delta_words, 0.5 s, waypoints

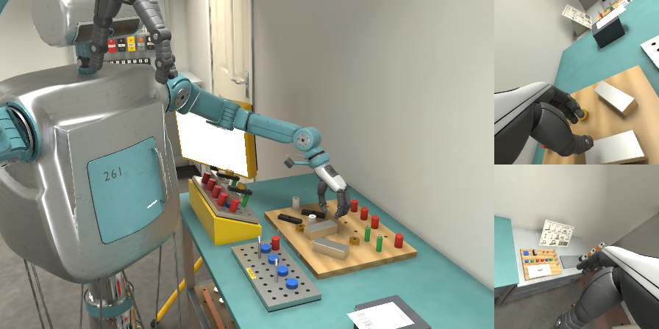R -141 106 597, 0 100 0, 84 0 -54, 96, tips 15 -12 123, 21 106 124, 4 106 125. L 235 663 1296, 0 100 -1, -73 1 68, 31, tips 15 -24 125, 24 -70 126, 7 -70 125. Base. Camera 767, -1 37 93, 100 2 0

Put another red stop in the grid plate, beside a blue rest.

R right 0 L right 133 down 6 away 49 tipaway 1 ccw 21 open 1t500500500i500500500m500500500 B500500500
